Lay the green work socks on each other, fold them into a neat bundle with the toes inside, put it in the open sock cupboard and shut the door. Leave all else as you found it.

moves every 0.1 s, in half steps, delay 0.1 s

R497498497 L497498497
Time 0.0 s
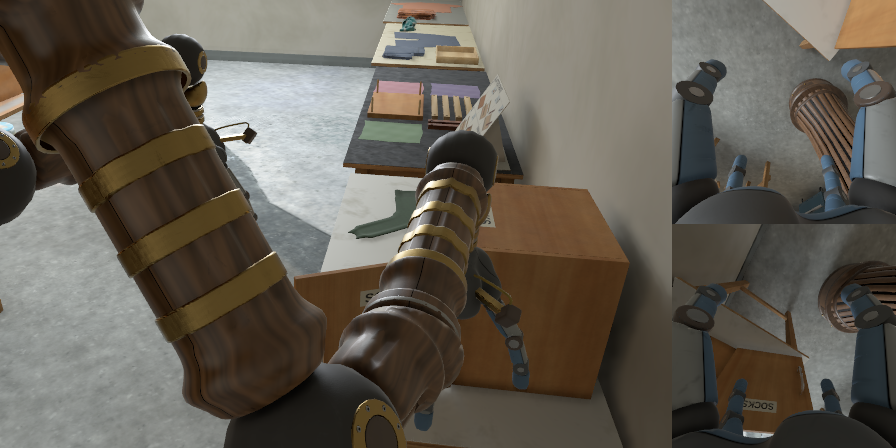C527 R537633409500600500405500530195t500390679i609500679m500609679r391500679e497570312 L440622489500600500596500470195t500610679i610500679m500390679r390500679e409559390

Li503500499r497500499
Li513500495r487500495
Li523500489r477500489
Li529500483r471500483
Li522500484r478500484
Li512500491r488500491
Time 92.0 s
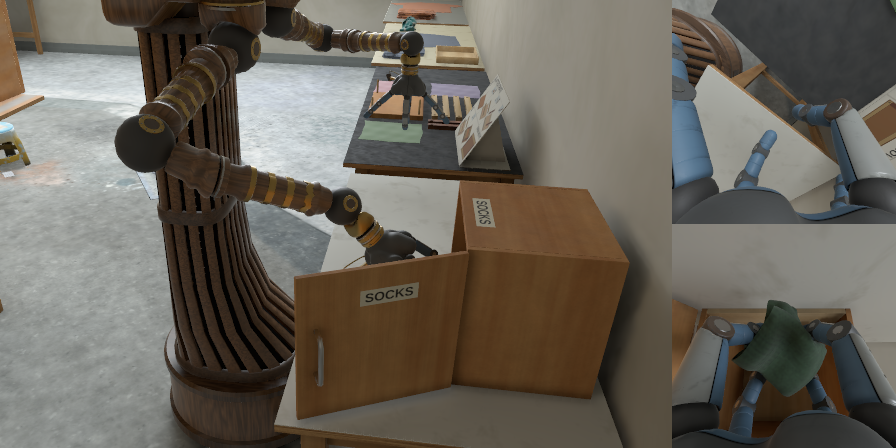C527 R557687528570571491559450563058t500458679i536500678m500536678r466500678e412596517 L568668777500600500518500598040t500530679i646500658m500471679r355500658e489606844

R573508484e576510490
R573508484e577506491
R574506483e578504494
R574506483e576508498
R569510486e574508501
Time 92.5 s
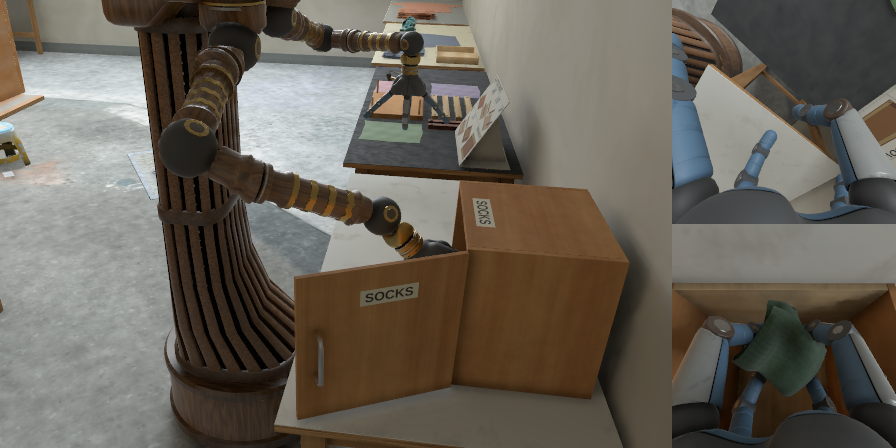C527 R578690523570571491559450563058t500458679i536500678m500536678r466500678e433597514 L568667777500600500518500598040t500530679i646500658m500471679r355500658e489606844

R562512488e570506503
R552516490e561512506
R542520492e551516508
R532522494e540518509
R525522496e535518509
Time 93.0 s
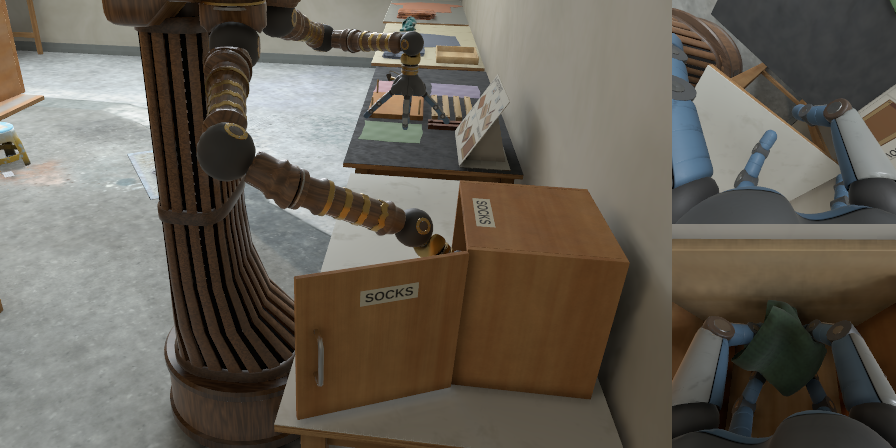C527 R594695519570571491559450563058t500458679i536500678m500536678r466500678e450599515 L568668777500600500518500598040t500530679i646500658m500471679r355500658e489606844

R520520499e527518508
R514516499e523516507
R508512500e516512506
R504506501e512508505
Re509504502
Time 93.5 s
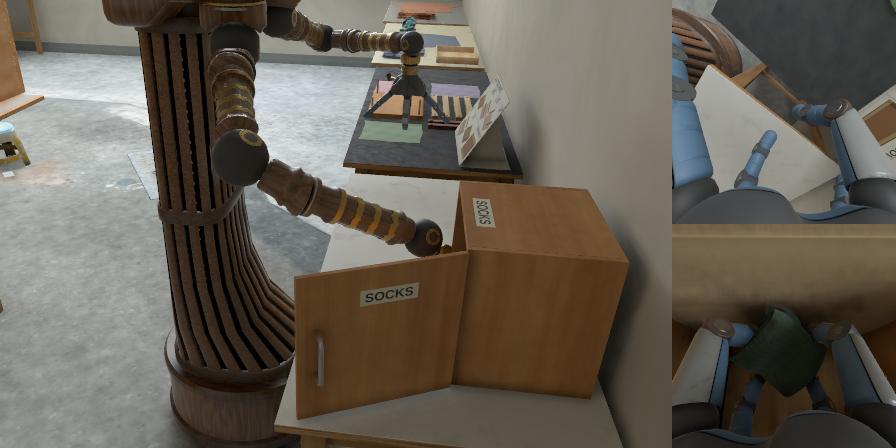C527 R598700519570571490559450563058t500458678i536500678m500536678r466500678e456603516 L568667777500600500518500598040t500530679i646500658m500471679r355500658e489606844

Rt500499500
hold
R500498500
hold
hold
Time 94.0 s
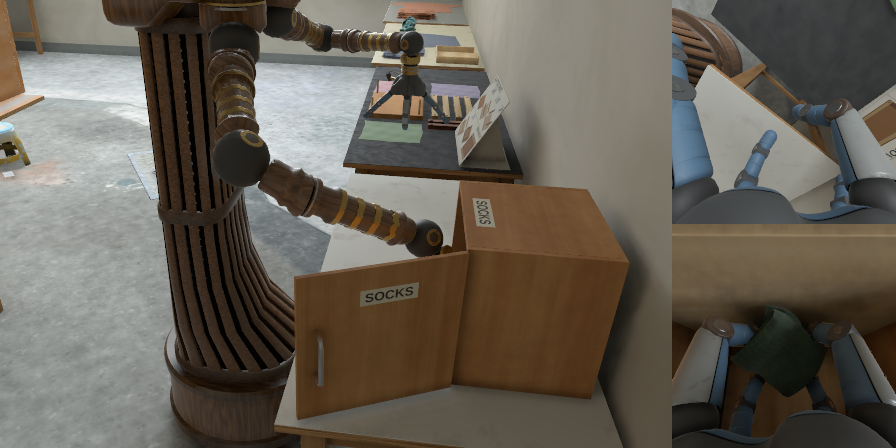C527 R599700518570571490559450563058t500458678i536500678m500536678r466500678e456603516 L568668777500600500518500598040t500530679i646500658m500471679r355500658e489606844

hold
Ri501500500m500501500r499500500
Rt500492501i510500501m500510501r490500501
Rt500480501i524500501m500524501r475500501
R497498500t500477501i531500500m500531500r468500500
Rt500474501i525500500m500524500r475500500
R496506499t500475500i521499499r486500499
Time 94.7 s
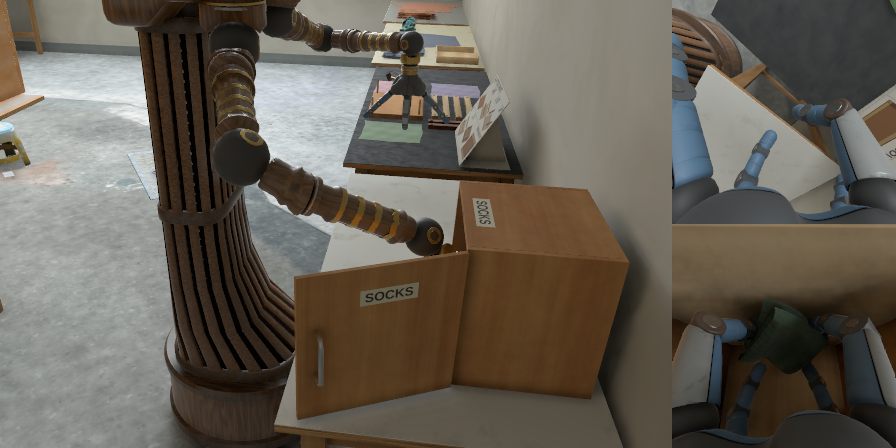C527 R599698519570571490559450564101t500444678i559502678m500565679r436500679e456602516 L568668777500600500518500598040t500530679i646500658m500471679r355500658e489606844

Rt500476501i518498500
Rt500477501i517497500
Rt500478502i516497501
Rt500477501i516497501
Rt500477501i516496501
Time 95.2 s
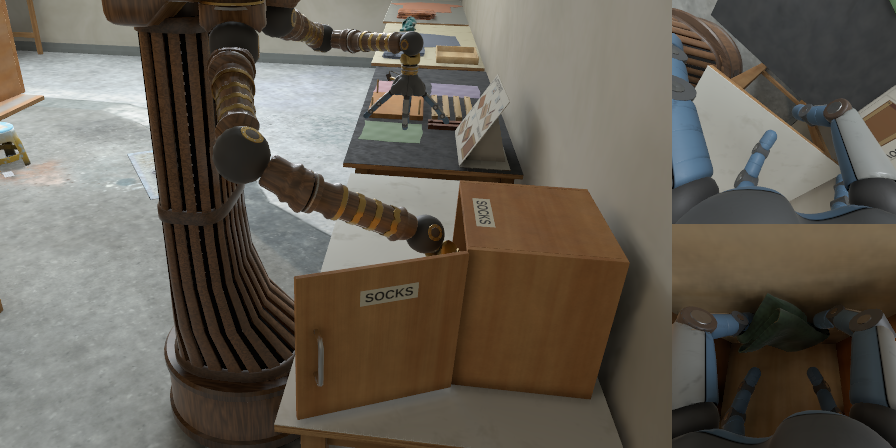C527 R599697519570571490559451564114t500436677i566502678m500569679r430500679e457602516 L568668777500600500518500598040t500530679i646500658m500471679r355500658e489606844

Rt500477501i516496501
Rt500477501i516496501
R493518496t500477501i516496501
R493518496t500477501i516495501
R493518496t500477500
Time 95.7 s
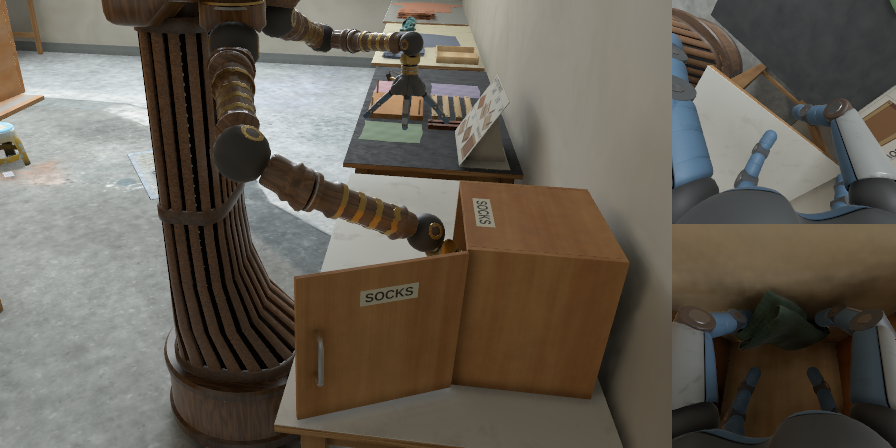C527 R599697519570571490559451564118t500431678i570501679m500569679r430500679e457601516 L568668777500600500518500598040t500530679i646500658m500471679r355500658e489606844

R493516496t500478500i515495500
R493516496
R493514496t500496501i499498500m500495499r504500500
R493514496t500505500i490499499m500490499r509500499
R494512498t500507500i488499499r510500499
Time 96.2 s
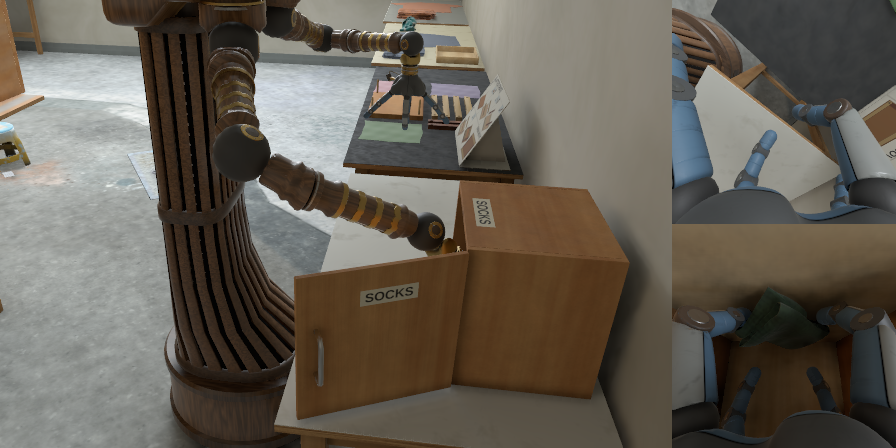C527 R599696519570571490559451564117t500430679i571501679m500567679r432500679e457601516 L568668777500600500518500598040t500530679i646500658m500471679r355500658e489606844

R496506502t500505499i490499499m500493499r508500499
R498500506503500497500t500497501i504500501m500507501r494500501
R499496504t500493501i508500501m500510501r490500501
R497494503t500492501r491500501
Rt500493501i504500500
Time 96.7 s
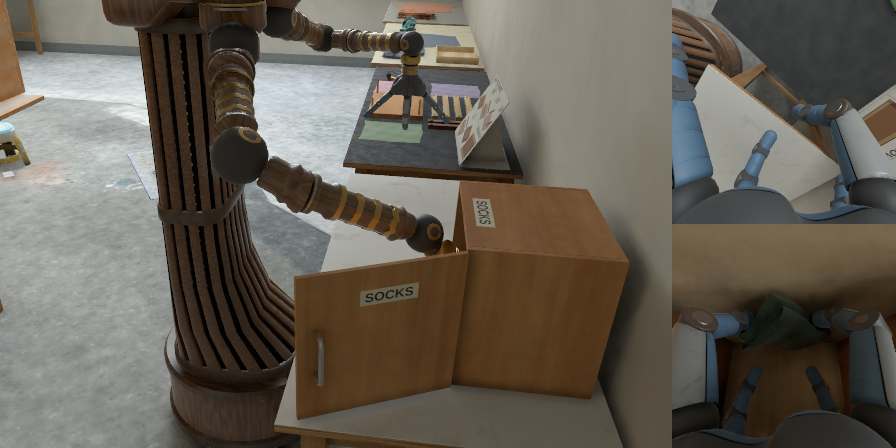C527 R599697518570571490559450564115t500433679i567500679m500567679r432500679e456601516 L568667777500600500518500598040t500530679i646500658m500471679r355500658e489606844

R496496502t500494500
R490490502
R482482502
R470472503t500501500
R461464505t500503500
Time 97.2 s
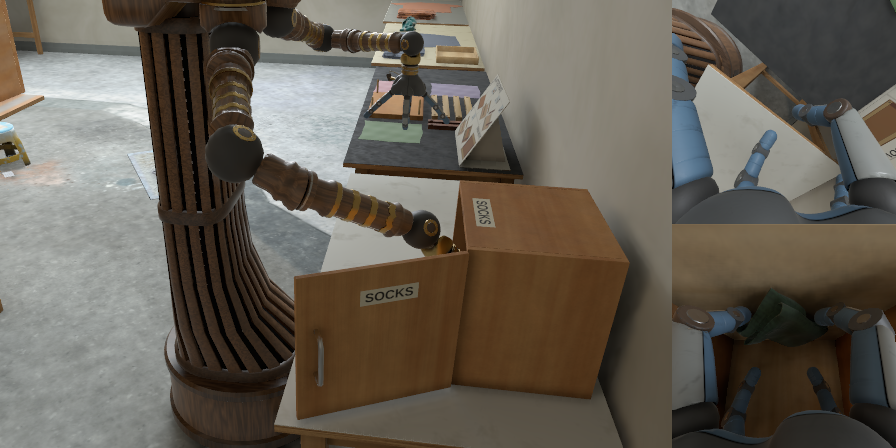C527 R595693519570571490559450563123t500427679i569500679m500569679r430500679e451599515 L568667777500600500518500598040t500530679i646500658m500471679r355500658e489606844

R454460507t500503500e461470490
R450458509t500502500e455468490
R444460509e451468492
R437464508t500501500
R425468509
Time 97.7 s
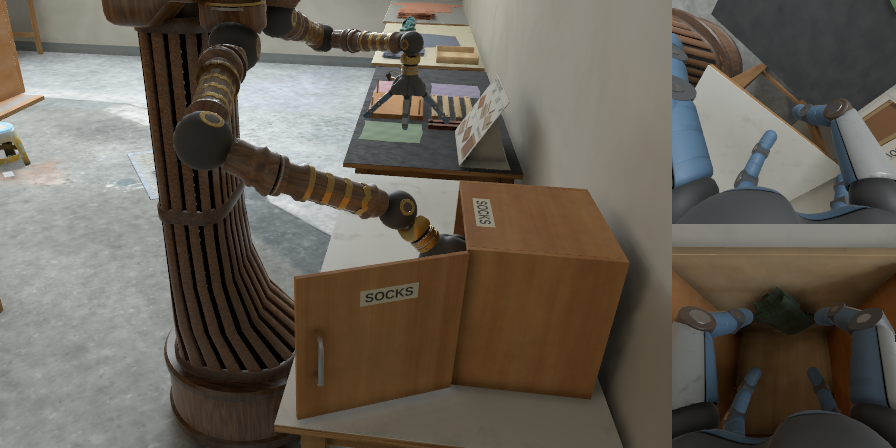C527 R583683521570570490559450563120t500430679i569500679m500569679r430500679e440593513 L568667777500600500518500598040t500530679i646500658m500471679r355500658e489606844

R414474512
R406478513
R403480513
R409482512
R421486513
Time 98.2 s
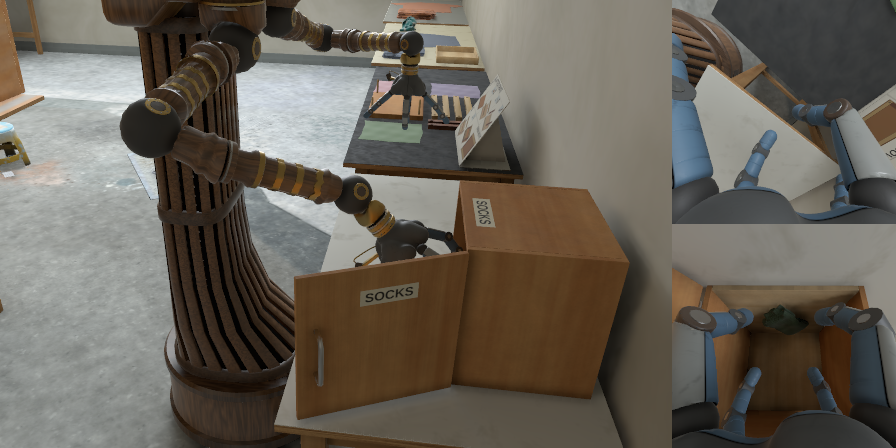C527 R558677524570570490559450563120t500430679i569500679m500569679r430500679e416588514 L568667777500600500518500598040t500530679i646500658m500471679r355500658e489606844

R444490509
R466494505
hold
R497498500
hold
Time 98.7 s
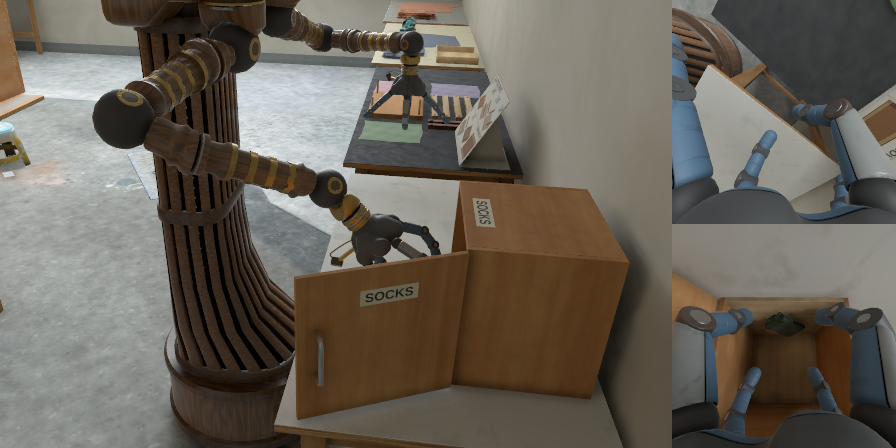C527 R548675526570570490559450563120t500430679i570500679m500569679r430500679e404585517 L568668777500600500518500598040t500530679i646500658m500471679r355500658e489606844

R497498500
hold
hold
R497498503
hold
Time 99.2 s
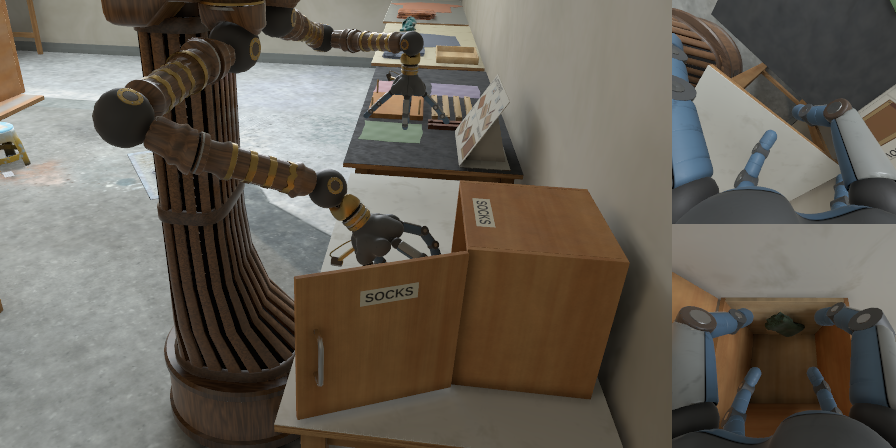C527 R548675526570571490559450563120t500430679i570500679m500569679r430500679e404584517 L568667777500600500518500598040t500530679i646500658m500471679r355500658e489606844

hold
R497496500i499500500m500499500r501500500
R493488502502500504500t500505500i495500500m500495500r505500500
R487476502502500510500
R480456504502500518500t500505500i495500500m500495500r505500500e525416487
R472438504503500527500t500505500i495500500m500495500r505500500e528402493
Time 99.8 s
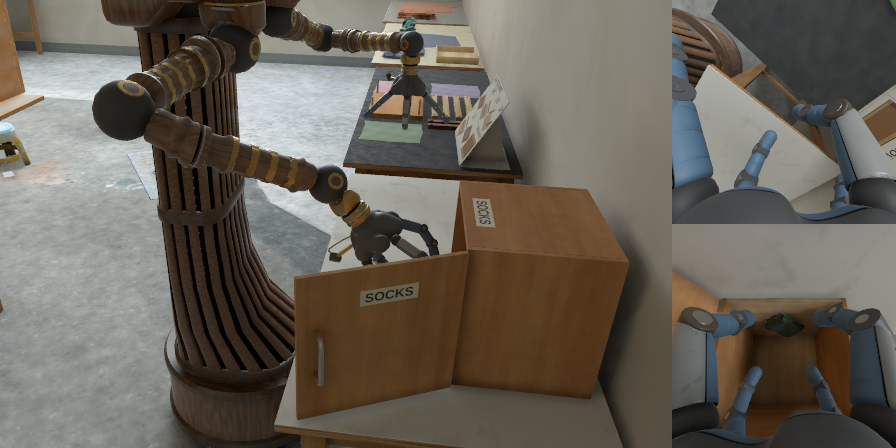C527 R546672526566574491562452563111t500434679i566500679m500565679r434500679e406574516 L568667777500600500518500598040t500530679i646500658m500471679r355500658e489606844

R466426505503500532500t500505500i495500500m500495500r505500500e524398497
R462418506505500537500t500505500i495500500m500495500r505500500e530390502
R459416501505500539500t500505500i495500500m500494500r505500500e537376509
R458418493505498537500t500505500i495500500m500494500r505500500 Le501494501
R457422476505498531500t500505500i495500500m500494500r506500500
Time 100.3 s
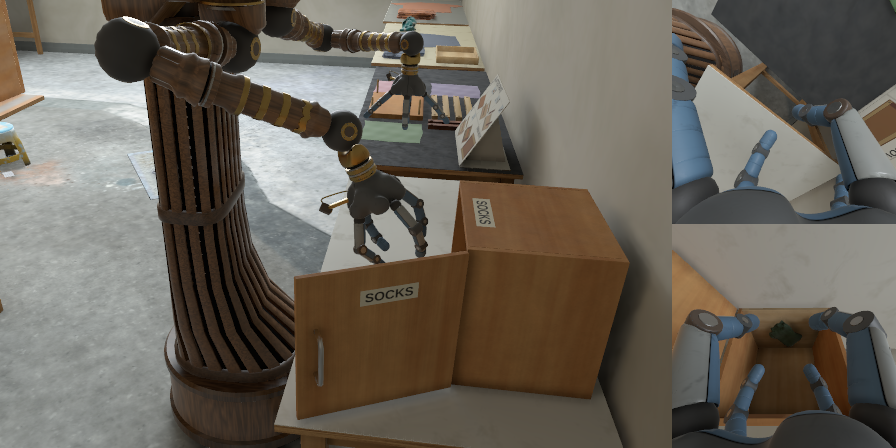C527 R536654527543590493573469561098t500441679i559500679m500559679r441500679e411550517 L568667777500600500518500598040t500530679i646500658m500471679r355500658e489606844

R453428456504498528500t500505500i495500500m500494500r506500500
R448436438504500525500t500505500i495500500m500494500r506500500
R448438427504500520500t500505500i495500500m500494500r506500500
R449440422502500518500t500505500i495500500m500494500r506500500
R447442421502500518500t500505500i495500500m500494500r506500500e486504504
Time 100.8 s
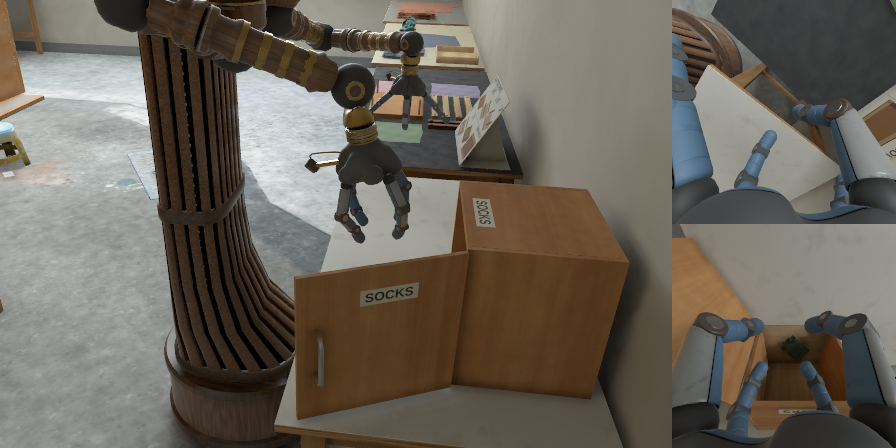C527 R523636514521598497578485560081t500449679i552500679m500550679r449500679e410532522 L568668777500600500518500598040t500530679i646500658m500471679r355500658e489605844

R449444422502500518500t500505500i495500500m500494500r506500500e492508500
R450446421502500518500t500505500i495500500m500494500r506500500e498514496
R460450416501500517500t500505500i495500500m500494500r506500500e511522488
R471462412501500514500t500505500i495500500m500494500r506500500e523518486
R489478404499500510500t500505500i495500500m500494500r506500500e537512485
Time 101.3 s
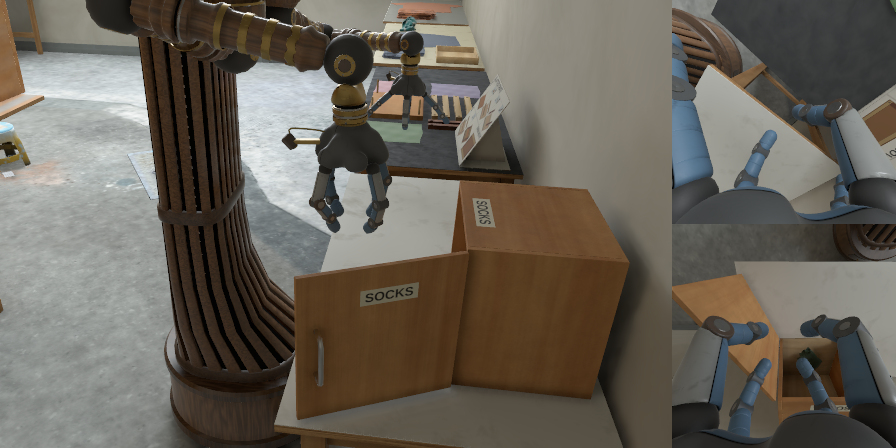C527 R509620490504600500580497560062t500458679i544500679m500540679r459500679e409536521 L568667777500600500518500598040t500530679i646500658m500471679r355500658e489605844

R502490398t500505500i495500500m500494500r506500500e551516481
R514498394t500505500i495500500m500494500r506500500e560522478
R519500394t500505500i495500500m500494500r506500500e568526478
R521504395t500505500i495500500m500494500r506500500e572532479
R518512401t500505500i495500500m500494500r506500500e577534480
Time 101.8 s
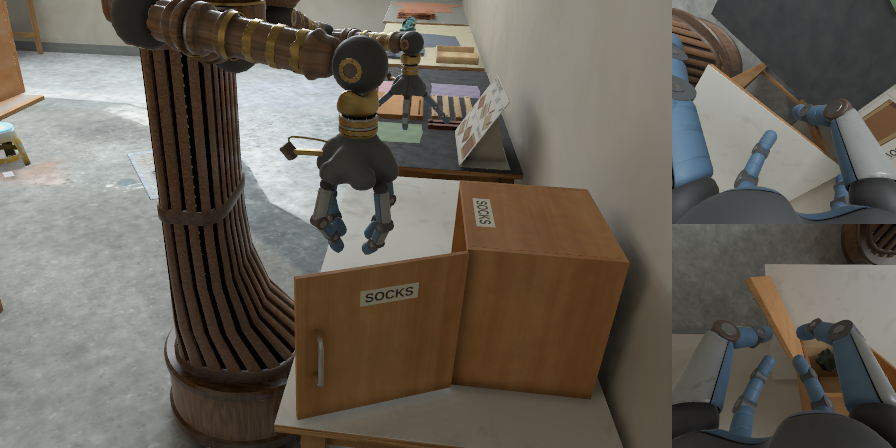C527 R511618465501600501580499560047t500466679i537500679m500532679r467500679e420540517 L568667776500600500518500598040t500530679i646500658m500471679r355500658e489605844

R515526417t500505500i495500500m500494500r506500500
R512542436t500505500i495500500m500493499r506500499
R507562456t500505500i494500500m500493499r506500499
R504576474t500505500i494500500m500494500r506500500e524544492
R501582490t500505500i494500500m500495500r505500500e515540492
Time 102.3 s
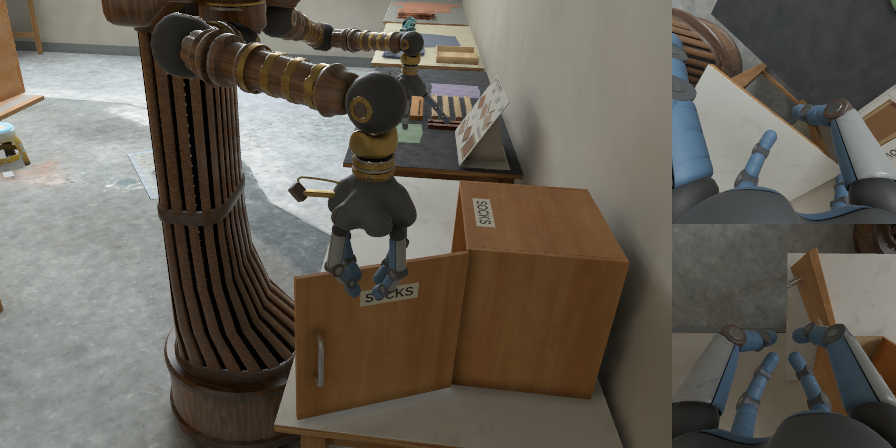C527 R515627445501600501580499560029t500474679i530500679m500522679r476500679e436552513 L568667776500600500518500598040t500530679i646500658m500471679r355500658e489605844

R496574502t500505500i494500500m500495500r505500500
R486554525t500505500i494500500m500494500r506500500
R477536549t500505500i494500500m500494500r505500500e459492501
R470516573t500505500i494500500m500494500r506500500e444472506
R466502590500500500500t500506499i494500499m500493499r506500499e431472511
